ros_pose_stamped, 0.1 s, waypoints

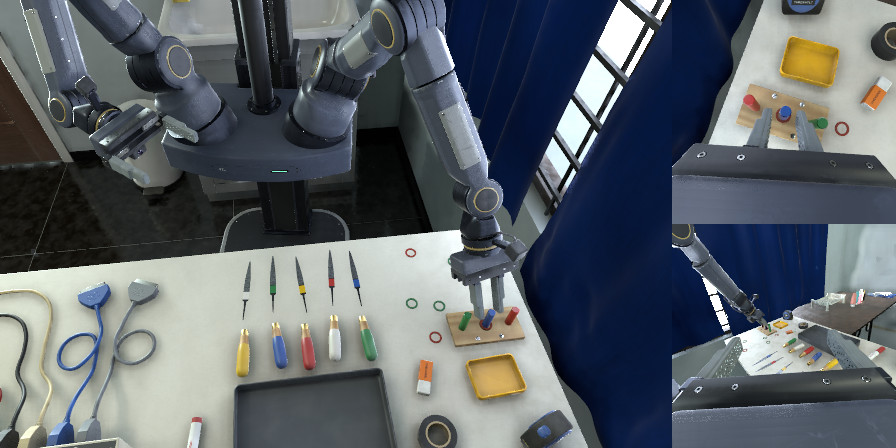R 388 -89 1080, 48 88 -7, 88 -48 -2, 110. L 539 495 855, 52 21 -83, 38 -93 0, 30. Camera 980 223 1616, -64 -2 -77, -4 100 0
right_pose: {position: {x: 0.3878, y: -0.0892, z: 1.0804}, orientation: {x: -0.634, y: -0.366, z: -0.582, w: 0.355}}
right_gripper: {position: 0.1100}
left_pose: {position: {x: 0.5393, y: 0.4946, z: 0.8549}, orientation: {x: -0.939, y: -0.184, z: -0.286, w: 0.056}}
left_gripper: {position: 0.0302}

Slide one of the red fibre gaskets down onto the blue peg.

right_pose: {position: {x: 0.3876, y: -0.0892, z: 1.0804}, orientation: {x: -0.633, y: -0.366, z: -0.582, w: 0.355}}
left_pose: {position: {x: 0.5000, y: 0.4731, z: 0.9149}, orientation: {x: -0.939, y: -0.183, z: -0.286, w: 0.057}}
left_gripper: {position: 0.0578}
